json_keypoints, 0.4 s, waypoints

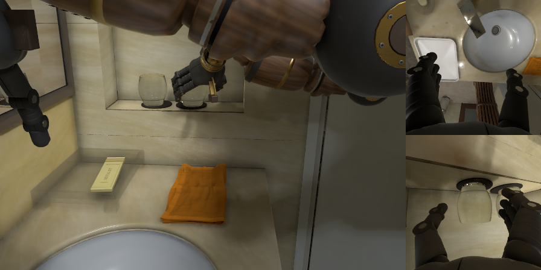R 590 -474 229, 32 -72 -62, 91 42 -1, 103, tips 0 -61 145, 23 59 147, 0 60 147, -23 60 147. L 700 236 313, 0 0 -100, 0 -100 0, 126, tips 0 76 145, 23 -74 147, 0 -74 147, -23 -74 147. Camera 484 522 445, 8 -94 -33, -100 -9 0
{"right": {"points": [551.1, -388.6, 303.1, 533.9, -500.1, 229.2, 645.8, -448.8, 228.3], "thumb": [0.0, -61.2, 145.3], "index": [23.0, 59.5, 146.6], "middle": [0.0, 59.6, 146.6], "ring": [-23.0, 59.5, 146.5]}, "left": {"points": [700.1, 236.0, 433.2, 700.1, 163.0, 313.2, 700.1, 309.1, 313.3], "thumb": [0.0, 75.8, 144.8], "index": [23.0, -74.1, 146.5], "middle": [0.0, -74.1, 146.5], "ring": [-23.0, -74.1, 146.5]}}

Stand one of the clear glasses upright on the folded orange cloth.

{"right": {"points": [564.9, -419.9, 301.8, 548.3, -531.4, 227.9, 659.6, -480.1, 227.2], "thumb": [0.0, -60.9, 145.3], "index": [23.0, 59.2, 146.7], "middle": [0.0, 60.0, 146.5], "ring": [-23.0, 59.2, 146.6]}, "left": {"points": [700.0, 236.6, 433.2, 700.0, 163.5, 313.1, 700.0, 309.6, 313.2]}}
